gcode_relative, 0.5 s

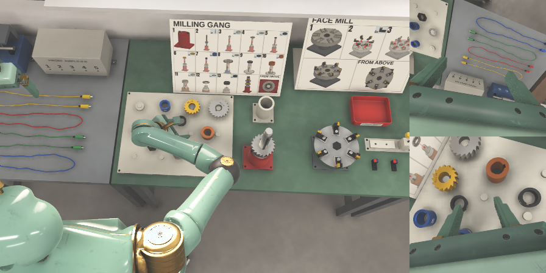R 492 -273 51, 32 -52 -79, -86 -51 -1, 59. L 481 156 415, 0 0 -100, 0 100 0, 110. Base. Camera 11 -350 1301, 34 0 -94, -5 -100 -1

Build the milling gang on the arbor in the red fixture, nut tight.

T1 G91 G1 X41.1 Y0.9 Z0.4 A0.0 B-0.2 C12.0 S58.9
